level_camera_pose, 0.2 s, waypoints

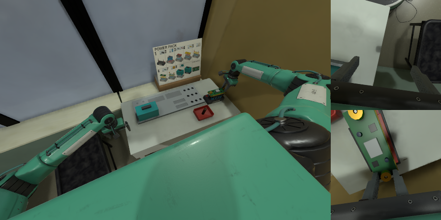R 474 641 633, 0 100 0, -11 0 99, 29. L -284 649 260, 0 100 0, -91 0 -41, 110. Base. Camera 1494, 0 83 55, 100 0 0
R619660408500600500489500599029 L429662315500600500409500459110 B500500500

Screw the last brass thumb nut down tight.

R618660408500600500446500584029
